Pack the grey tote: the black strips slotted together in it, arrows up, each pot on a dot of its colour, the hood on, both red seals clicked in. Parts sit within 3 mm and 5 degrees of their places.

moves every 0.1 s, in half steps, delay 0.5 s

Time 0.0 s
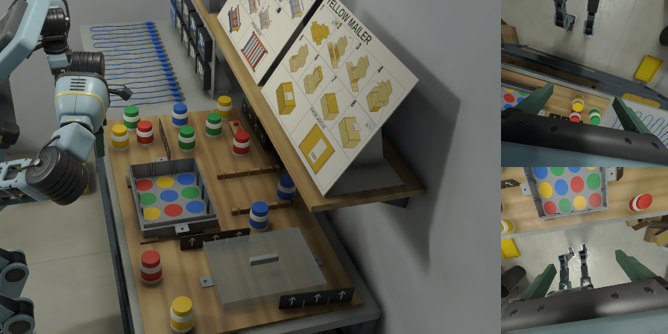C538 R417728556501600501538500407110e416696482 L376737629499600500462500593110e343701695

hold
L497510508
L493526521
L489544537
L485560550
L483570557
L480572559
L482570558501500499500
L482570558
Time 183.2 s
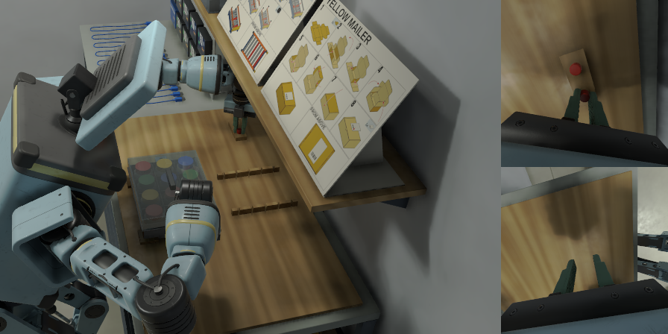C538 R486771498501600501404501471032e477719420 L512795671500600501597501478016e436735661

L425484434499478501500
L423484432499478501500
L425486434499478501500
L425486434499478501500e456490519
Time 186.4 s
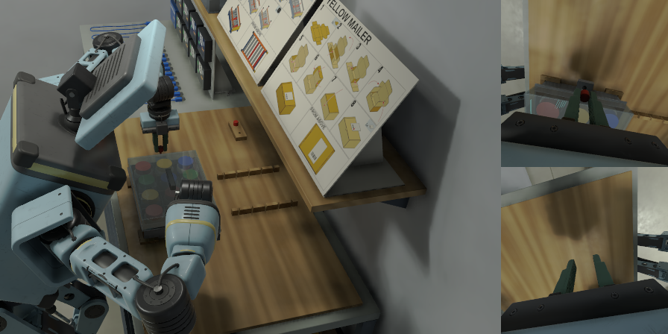C538 R486771498501600501404501471032e477719420 L450780616499600501596501529016e405728678

L499504499499500501500
hold
hold
L500506500
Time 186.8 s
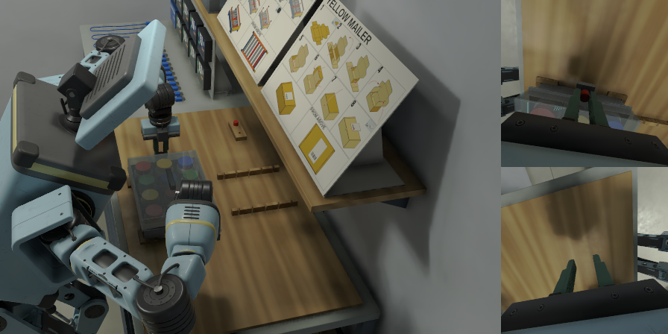C538 R486771498501600501404501471032e477719420 L451784616499600501596500529016e406730677

L500514500
L500520500
L500528500
hold
L500528500
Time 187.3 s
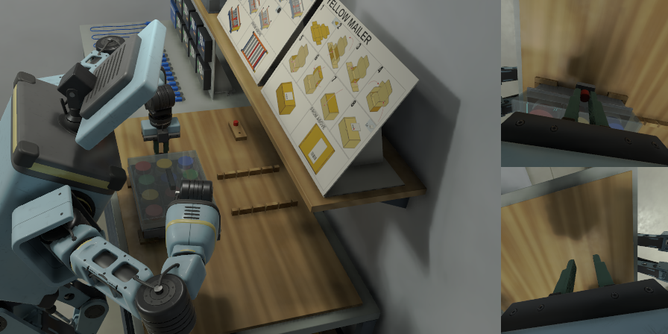C538 R486771498501600501404501471032e477719420 L451785616499600500596501529016e406730678

hold
hold
L500512500e499496501
L500500500
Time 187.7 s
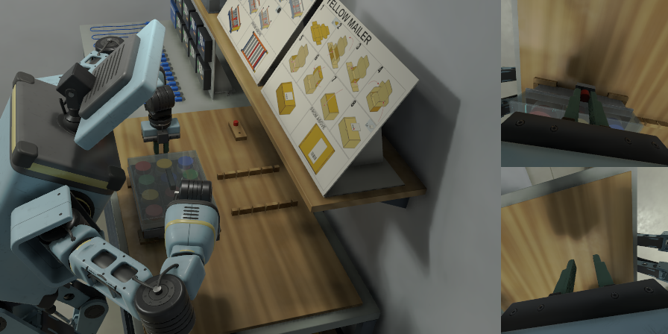C538 R485771498501600501404501471032e477719420 L451786616500600501596500529016e406731678

L500496500
hold
hold
hold
L500500500
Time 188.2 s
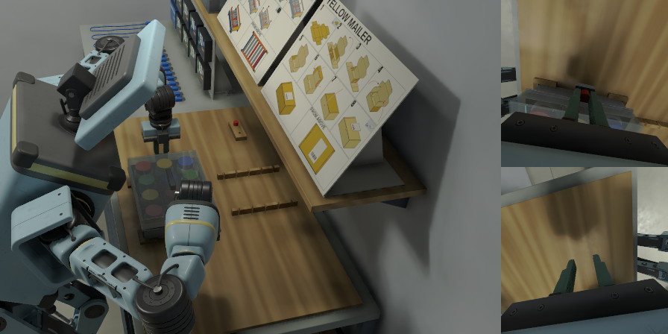C538 R486771498501600501404501471032e477719420 L451786616499600500596501529016e406730678

hold
hold
hold
L500500500500500500514
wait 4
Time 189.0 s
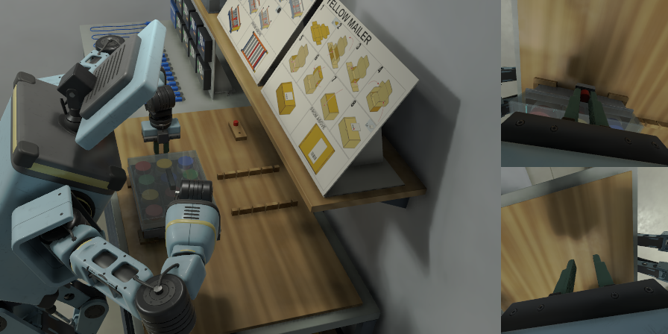C538 R486771498501600501404501471032e477719420 L451786616499600500596501529016e405730678

hold
L500484500
L501468501500500500506
L509466508
L518474521
L533480538
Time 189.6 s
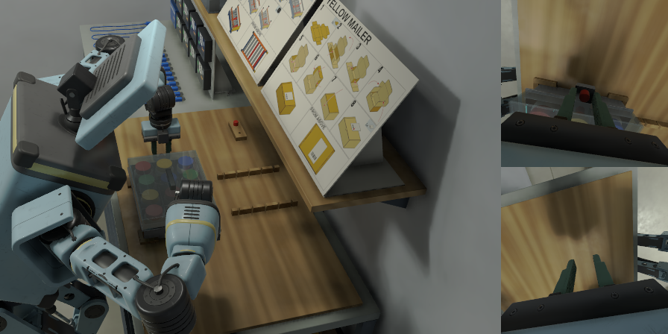C538 R486771498501600501404501471032e477719420 L451786616499600500596501529030e405730678

L545484554
L555490566
L562492573
L567494578e508494497
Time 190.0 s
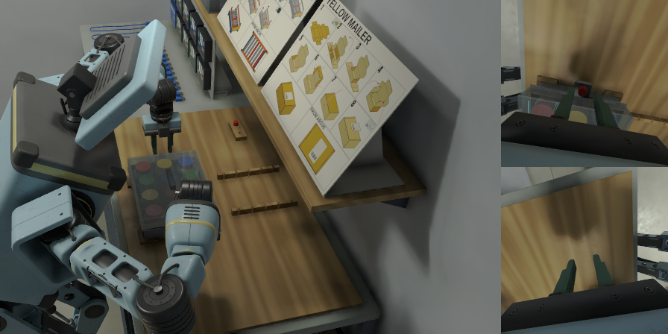C538 R486771498501600501404501471032e477719420 L453779618499600500596501529036e405727678

L570496578
L570496578
L568496576
L568494576
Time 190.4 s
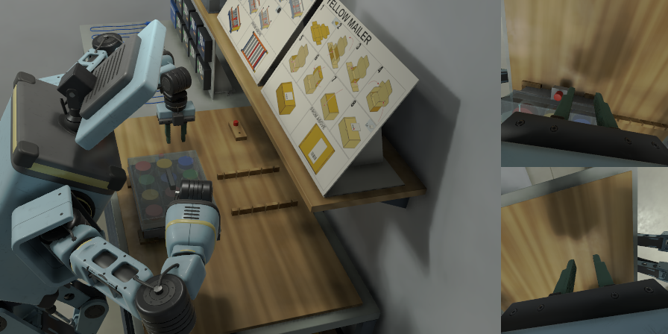C538 R486771498501600501404501471032e477719420 L464777632499600500596501529036e404728678

L570496578
L570496578e545490480
L570496578
L568494576
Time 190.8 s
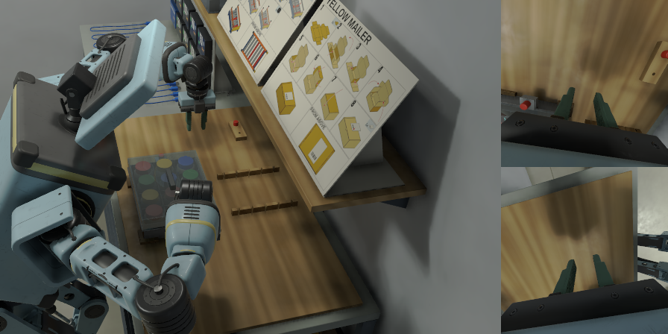C538 R486771498501600501404501471032e477719420 L479776649499600500596501529036e409727676

L565498573
L557498562500500497500
L544498547
L527498530
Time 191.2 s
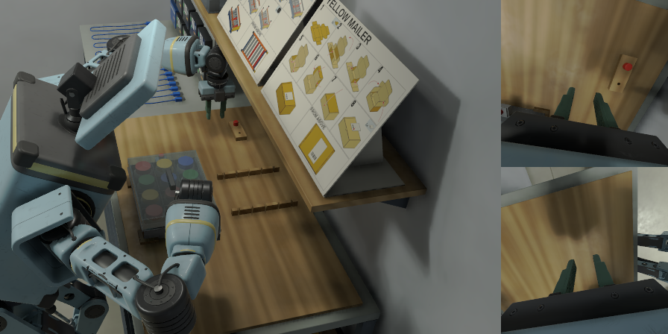C538 R486771498501600501404501471032e477719420 L494774666499600500596501529036e419726672

L516498516
L511500508
L507500504
hold
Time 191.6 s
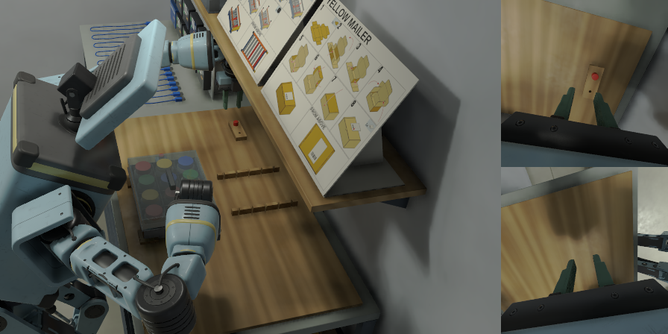C538 R486771498501600501404501471032e477719420 L506774680499600499596501529036e432726664

L501500501
hold
L500500500
L500504500
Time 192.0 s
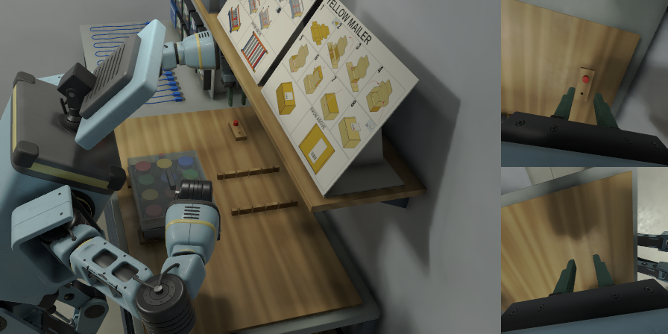C538 R486771498501600501404501471032e477719420 L509774682500600500596500529036e435726661

L500524503
L499550507
L500568506
L500572503
L500564500e497524503
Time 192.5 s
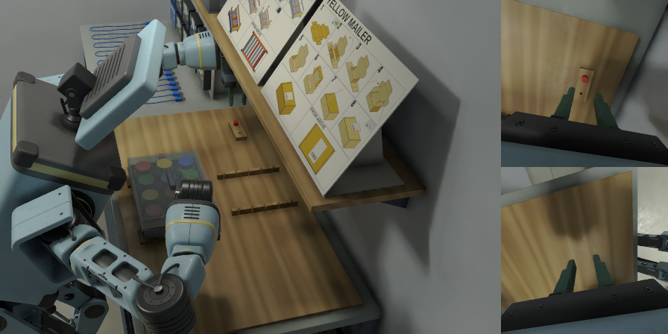C538 R486771498501600501404501471032e477719420 L509774683500600500596500529036e435726661

L500548500
L501530499
L501516499
L500508500
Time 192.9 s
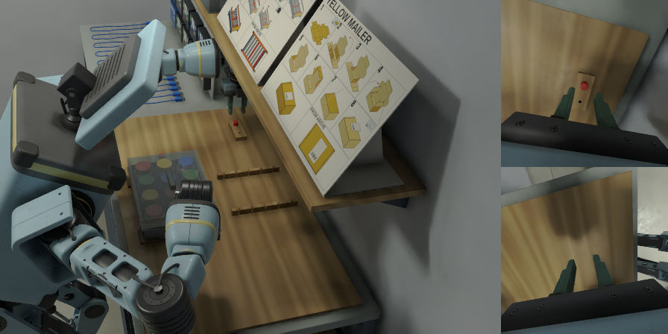C538 R486771498501600501404501471032e477719420 L509787684500600500596500529036e435733662

hold
hold
L500500500500500500464
hold
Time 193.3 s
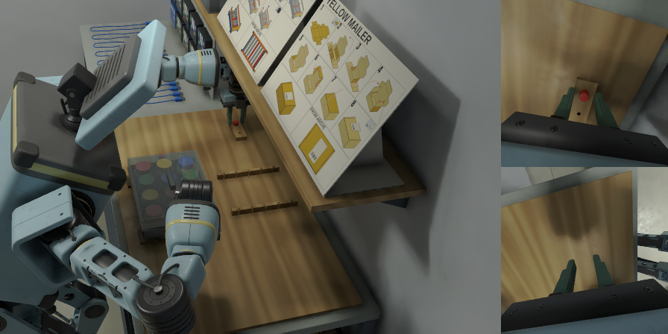C538 R486771498501600501404501471032e477719420 L509795683500600500596500529036e435736662

hold
hold
hold
hold
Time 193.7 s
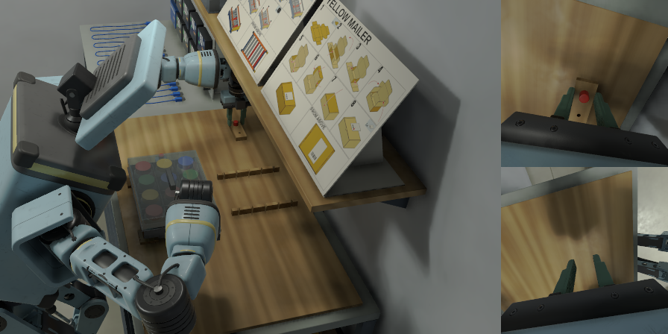C538 R486771498501600501404501471032e477719420 L509795683500600500596500529030e435736662

L499472499
L499444493
L493428470
L486432443
L480446421e470470521
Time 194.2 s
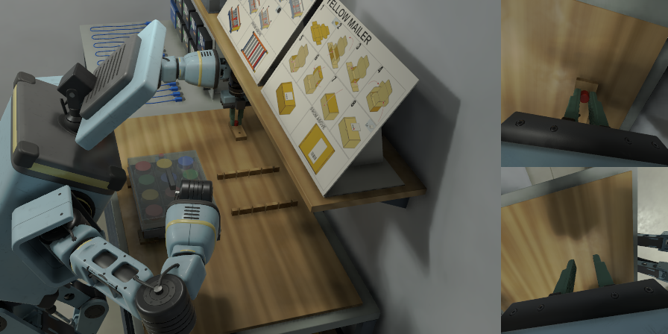C538 R486771498501600501404501471032e477719420 L509795683500600500596500529016e435736662

L476466405e473478518
L474482398e477488514
L473490394
L473492394
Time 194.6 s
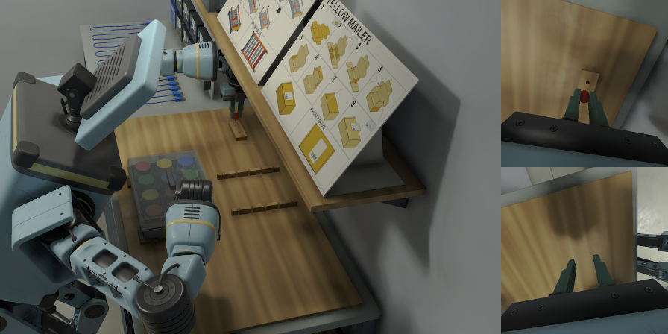C538 R486771498501600501404501471032e477719420 L507782677500600500596500529016e431730664

L476490394
L474490393
L474490393e520486486
L474492395
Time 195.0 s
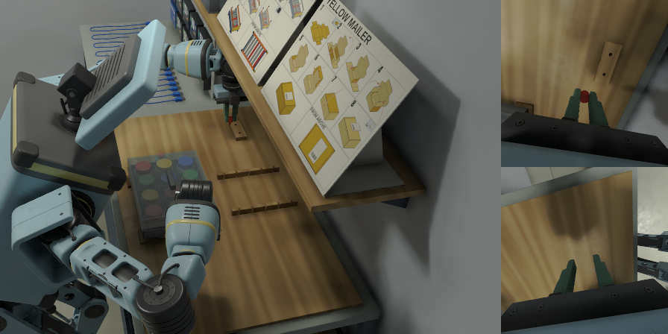C538 R486771498501600501404501471032e477719420 L502776655500600501596500529016e426727668

L474492393
L474492393
L474490395501500501500
L474490395e541480462
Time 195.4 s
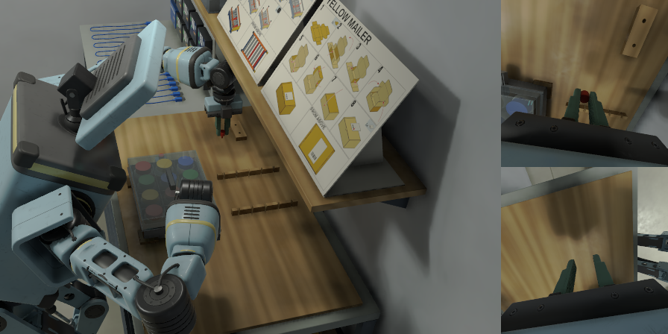C538 R486771498501600501404501471032e477719420 L496774632500600500596500529016e428725667

L474490395
L474490395
L476490394
L476490394
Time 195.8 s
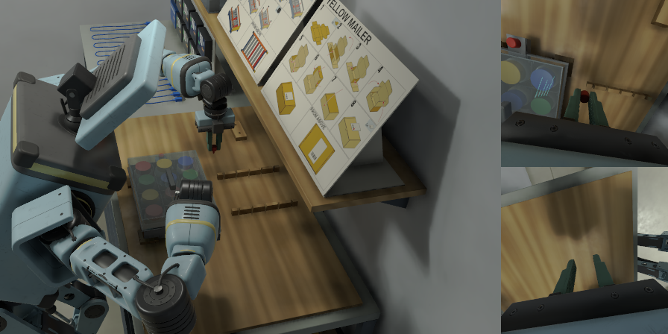C538 R486771498501600501404501471032e477719420 L490772609500600501596500529016e435723661

L474490395e542484438
L474490395e539478432
L474492395e539482423
L473496394499500501500e536488421
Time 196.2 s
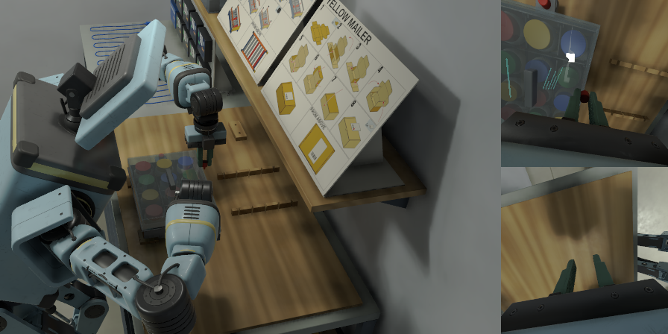C538 R486771498501600501404501471032e477719420 L485770586500600501596500529016e445720650

L474500395e534492415
L478518411e527502428
L483536427
L490540456
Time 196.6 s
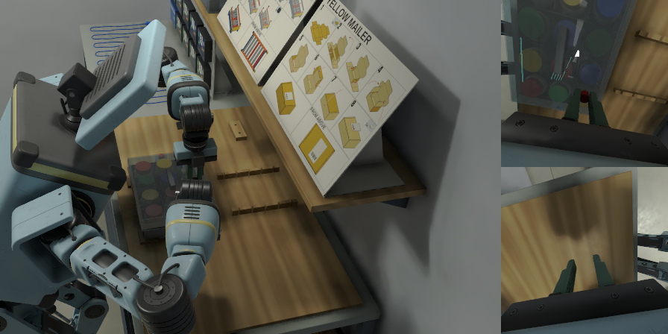C538 R486771498501600501404501471032e477719420 L479768563500600501596500529016e454716634

L496532482
L499522499
L500514500
L501506501
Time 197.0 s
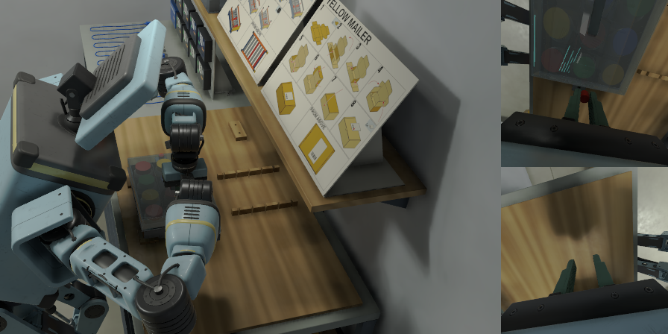C538 R486771498501600501404501471032e477719420 L474771543499600501596500530016e460716618

hold
L500502500
hold
L500500500
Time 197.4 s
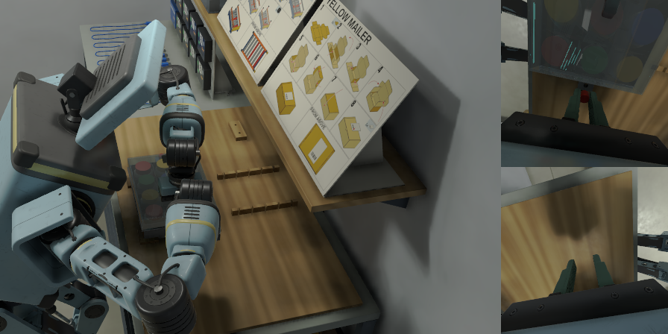C538 R486771498501600501404501471032e477719420 L473777540500600501596500530016e461719616

hold
hold
hold
hold
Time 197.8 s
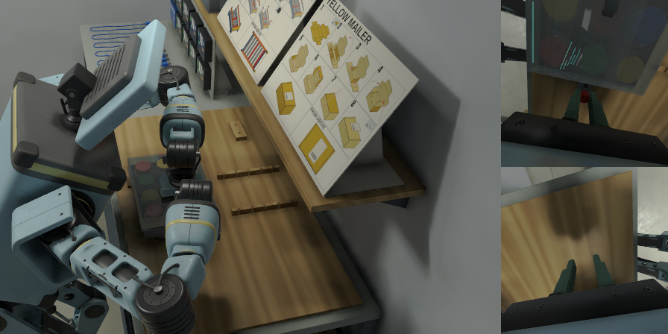C538 R486771498501600501404501471032e477719420 L473777540500600501596500529016e461719616

L500516503
L501530504
L503532503
L501522501
L500516500
L500514500
hold
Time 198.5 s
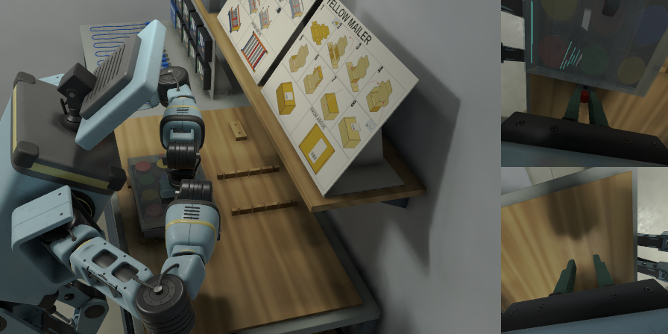C538 R486771498501600501404501471032e477719420 L474780541500600501596500529016e461721616

hold
L499500499
hold
hold
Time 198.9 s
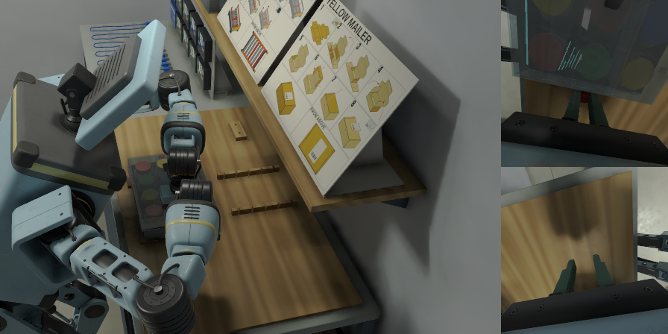C538 R486771498501600501404501471032e477719420 L474784541500600501596500529016e462724616

L499506499
L499514499500500500500
L499522501
L499526499
L499528499e501508499
hold
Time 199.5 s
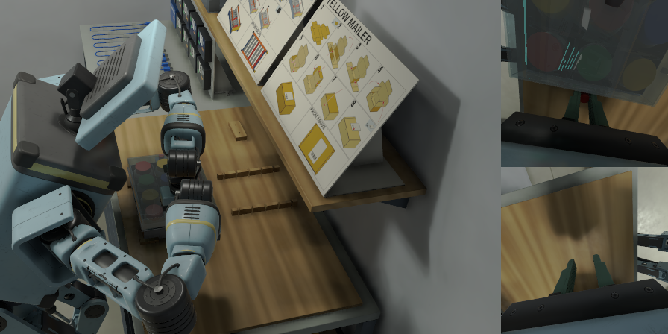C538 R486771498501600501404501471032e477719420 L474785541500600501596500529016e462724616

hold
L499512499
L499500499
L499498499
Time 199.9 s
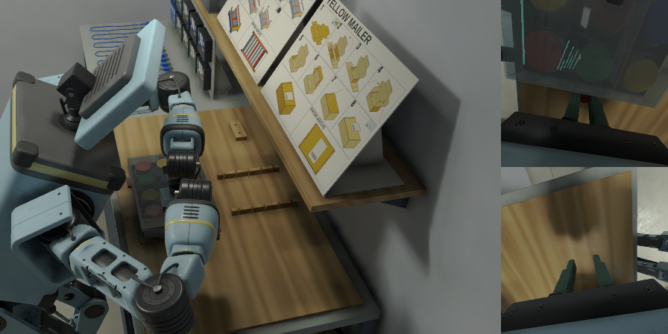C538 R485771498501600501404501471032e477719420 L474786541501600501596499530016e462724616

hold
hold
hold
L499498499500500500514
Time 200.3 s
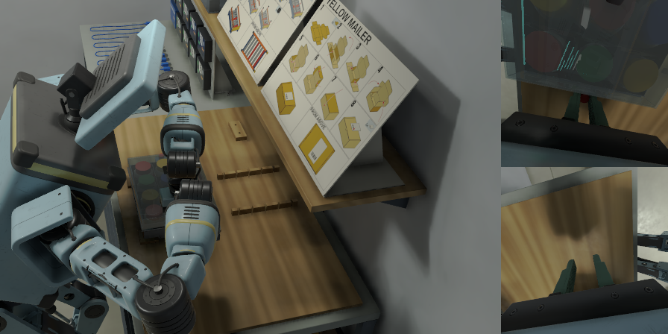C538 R486771498501600501404501471032e477719420 L474786541500600501596500529016e462724616

hold
hold
hold
hold
hold
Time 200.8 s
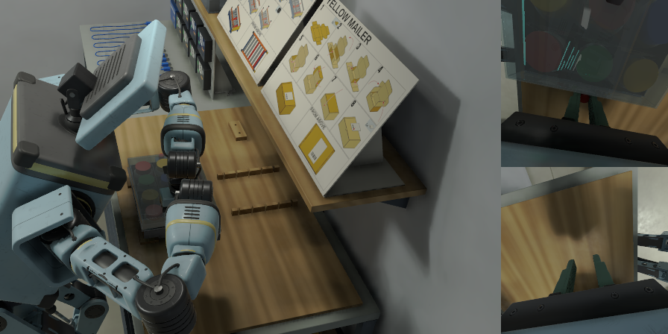C538 R486771498501600501404501471032e477719420 L474786541500600501596500529023e462724616

L500476500
L499450501500500500540
L496428513500500500540
L490418527500500500540e483454528
L482428552500500500530e476460550
L476448575e469474571
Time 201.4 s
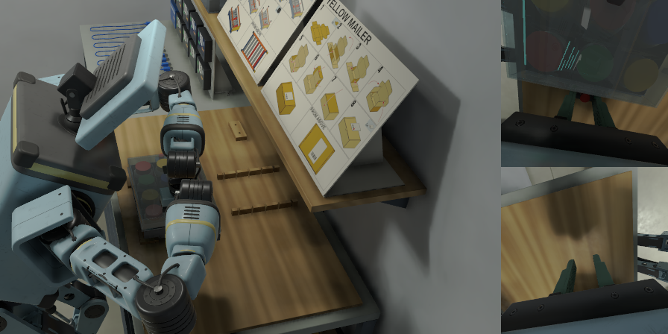C538 R486771498501600501404501471032e477719420 L474784541500600501596500529030e462723616

L473470589e462488586
L471486595e456498589
L469498596e451506589
L471500595e445512589
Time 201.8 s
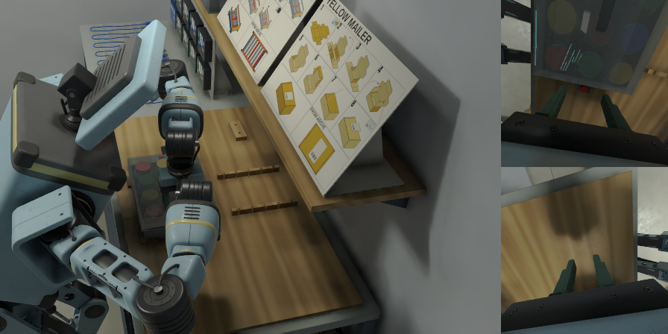C538 R486771498501600501404501471032e477719420 L472768547500600501596499530079e458714622

L469500596e438514585
L469500596e431514581
L471500595e424512577
L471500595
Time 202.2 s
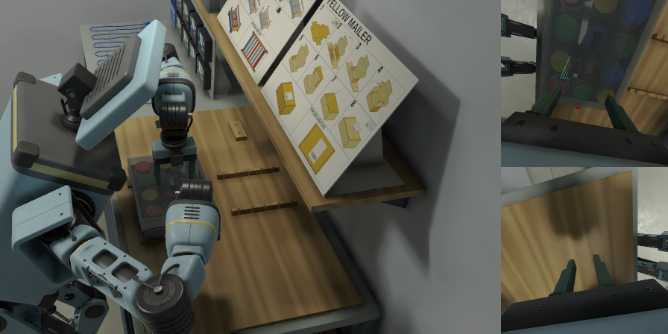C538 R486771498501600501404501471032e477719420 L465763567500600500596500530080e449713642

L471502595
L469500596
L469500596
L469500596
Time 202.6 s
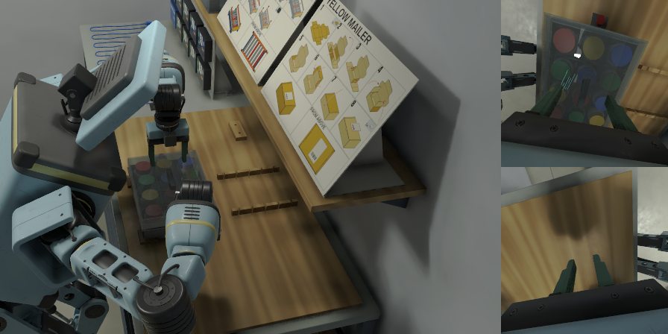C538 R486771498501600501404501471032e477719420 L459763588500600500596500530080e433716660

L469500596e395514534
L471500595
L473500584
L479500569
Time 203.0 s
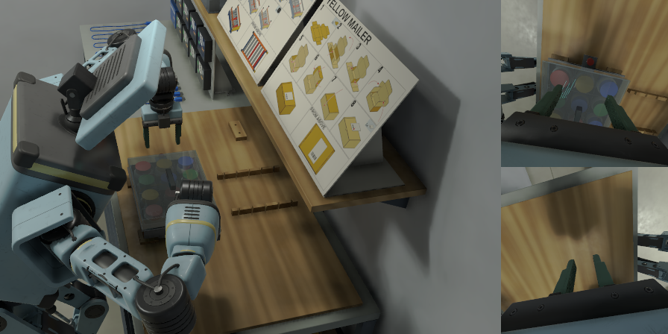C538 R486771498501600501404501471032e477719420 L452763609500600500596500530080e413722674

L486500548
L492500528
L496500513
hold
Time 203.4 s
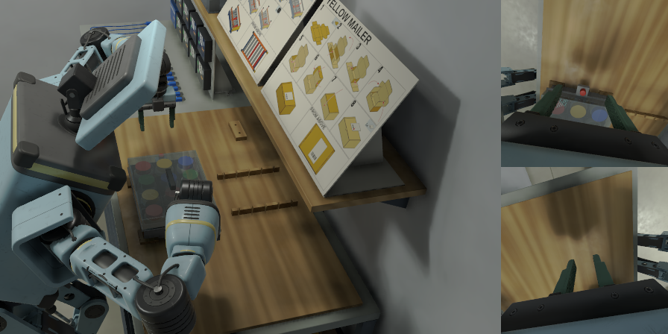C538 R486771498501600501404501471032e477719420 L445763629500600500596500530080e391726680

hold
hold
hold
hold
